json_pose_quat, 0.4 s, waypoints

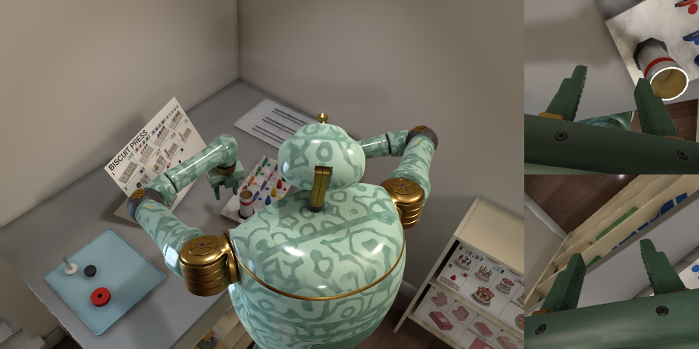R 365 -225 105, 1 0 -100, -6 100 0, 58. L 453 76 166, 1 1 -100, 2 -100 -1, 51. Base. Camera -416 314 1215, 63 -26 -73, -37 -93 2
{"right": {"position": [0.365, -0.225, 0.105], "rotation": [0.004, -0.028, 1.000, -0.001], "gripper": 0.058}, "left": {"position": [0.453, 0.076, 0.166], "rotation": [0.006, -1.000, -0.012, -0.005], "gripper": 0.051}, "base": [0.000, 0.000, 0.000]}

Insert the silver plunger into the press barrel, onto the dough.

{"right": {"rotation": [0.004, -0.028, 1.000, -0.002]}, "left": {"position": [0.446, 0.228, 0.158], "rotation": [0.018, -0.992, -0.121, -0.036]}}
